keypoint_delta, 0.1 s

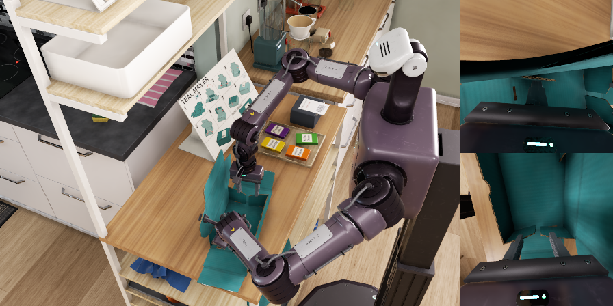R 5 1290 1124, 2 100 -1, -95 3 30, 55. L -93 1345 977, -22 85 48, 45 -35 82, 0. Base. Camera 1374, -3 70 72, 100 5 0

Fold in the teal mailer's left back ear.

R498511503507498498499500501 L498502502502498504498501497 B500500500
